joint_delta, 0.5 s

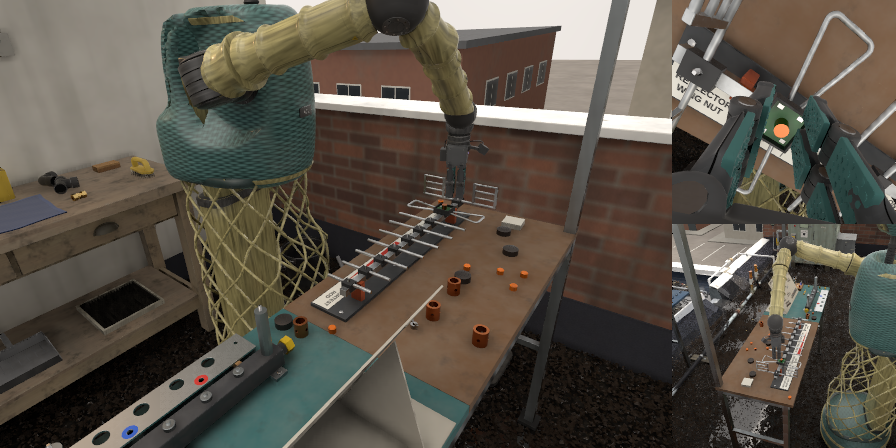R joints 108 4 55 104 -78 -54 82, 611 166 142, 1 0 -100, 15 -99 0, 26. Torso joints 809. Base. Camera 887 -1019 616, -46 77 -44, 87 49 -5

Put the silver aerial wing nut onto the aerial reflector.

R504581481551472500263500 B500500500
